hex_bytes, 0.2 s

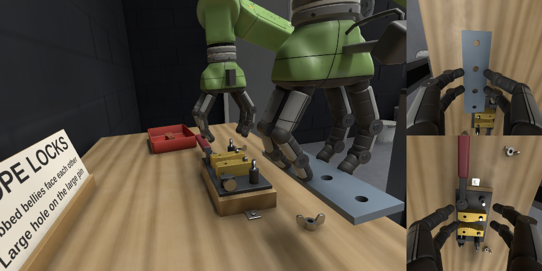R 40 130 489, 0 100 0, 96 1 28, 70, tips 18 -44 147, 18 42 147, -18 39 146, -18 -40 147. L 123 111 247, 0 100 0, -98 0 -18, 34, tips 19 24 144, 18 -26 146, -18 -26 146, -18 27 146. Base. Camera 1100, -2 27 96, 100 7 0

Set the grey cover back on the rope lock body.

9268E274B80281856E9248008468008007A38008007A18008008598006B182881C800800800DAF800800800800800800800800800800800800800800800
